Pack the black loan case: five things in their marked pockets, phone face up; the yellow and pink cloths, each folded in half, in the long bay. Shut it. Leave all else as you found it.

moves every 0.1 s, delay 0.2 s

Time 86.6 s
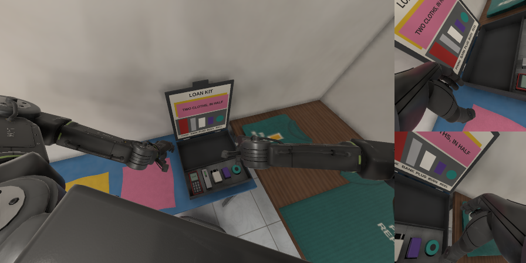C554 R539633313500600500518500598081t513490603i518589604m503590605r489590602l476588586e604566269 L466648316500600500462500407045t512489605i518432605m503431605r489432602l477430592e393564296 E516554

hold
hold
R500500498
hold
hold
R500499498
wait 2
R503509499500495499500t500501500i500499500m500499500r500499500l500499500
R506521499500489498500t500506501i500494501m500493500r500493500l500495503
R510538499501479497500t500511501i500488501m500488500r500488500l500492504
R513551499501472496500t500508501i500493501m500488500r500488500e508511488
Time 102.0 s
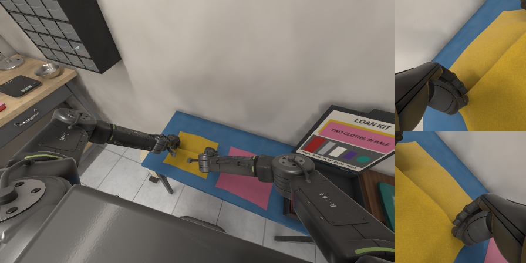C554 R511682329500600501527499596000t514534602i518546605m503547604r490543602l477544592e562598276 L468682347501600502454502411002t513466602i518453604m503449604r489453602l477452592e411583304 E516554

R500495499 Lt500498500
Ri499496499r500499500 Lr500501500l500501500
Lm500501500
Rt500504499 Lt500497499i499503499m500502500r500501500l500501500
Rm500498500l500499500 Lr500501500l500501500
R501496499 L501496499r500501500
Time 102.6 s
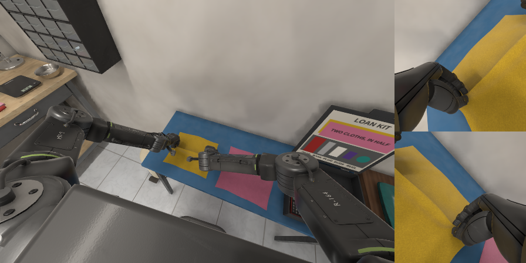C554 R511679329500600501527499596000t513533602i517546605m503547605r490542603l477544592e564596277 L468679347501600502454502411000t513465602i518454604m503451604r489455602l477454592e410581304 E516554

R501487499 L501487499r500501500l500501500
R501475499t500505499i500496499r500499500l500499500e510486507 L501474499
R501460498e515479510 L501459498
R501448498i500495499m500498499e518473512 L501447498
R500440498t500506498l500499500e519470512 L500440498
R501437498i500494498m500497499r500499500e517468512 L500438498e483459499
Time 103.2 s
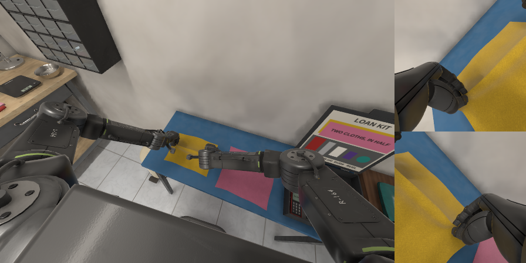C555 R512673329500600501527499596000t513534603i517546605m503546605r489541603l477543592e567593279 L468672347501600502454502411000t513465602i517454604m503452604r489456602l477455592e407576304 E516554

R500437498e514465512 L501438499
R501442498e510457515 L501442499e485468492
R500452499l500499500e504456515 L501452499e486479490
R501465499e501462512 L501466498
R500479499e500475507 L501480498
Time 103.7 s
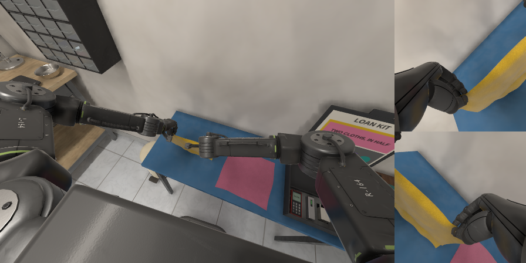C554 R511646329500600502527498596000t513533603i518546605m503545605r490540603l477542592e574575285 L468646347501600502454502411000t512465602i517454604m503452604r489456602l477455592e398559302 E516554

hold
hold
hold
L500499499
hold
